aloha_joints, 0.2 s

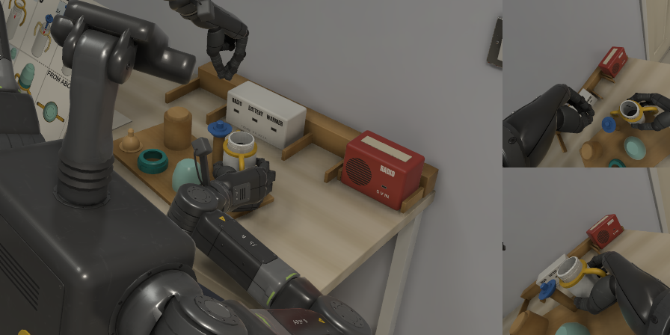R joints 66 -1 -84 102 -16 -83 154, 495 208 75, 51 80 -31, 84 -54 0, 51, tips 15 13 124, 21 79 125, 4 80 125, -12 80 122, -27 75 109. L joints -12 128 34 108 109 -52 28, 510 282 233, 0 0 -100, -98 22 0, 0, tips 15 -43 124, 24 -51 125, 6 -51 125, -10 -40 64, -21 -39 58. Torso joints 179. Base. Camera -353 -722 957, 56 59 -57, 76 -65 7
[-0.205, 2.235, 0.592, 1.877, 1.895, -0.912, 0.494, 0.00, 0.015, -0.043, 0.124, 0.024, -0.051, 0.125, 0.006, -0.051, 0.125, -0.010, -0.040, 0.064, -0.021, -0.039, 0.058, 1.150, -0.026, -1.473, 1.786, -0.283, -1.449, 2.695, 0.53, 0.015, 0.013, 0.124, 0.021, 0.079, 0.125, 0.004, 0.080, 0.125, -0.012, 0.080, 0.122, -0.027, 0.075, 0.109, 0.179, 0.000, 0.000, 0.000]

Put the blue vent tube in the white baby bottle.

[-0.205, 2.234, 0.592, 1.877, 1.895, -0.911, 0.494, 0.00, 0.016, -0.047, 0.123, 0.023, -0.049, 0.125, 0.006, -0.048, 0.125, -0.010, -0.040, 0.061, -0.021, -0.039, 0.056, 1.150, -0.025, -1.473, 1.785, -0.283, -1.448, 2.696, 0.38, 0.015, 0.043, 0.118, 0.021, 0.063, 0.123, 0.005, 0.068, 0.122, -0.013, 0.076, 0.121, -0.027, 0.075, 0.109, 0.179, 0.000, 0.000, 0.000]
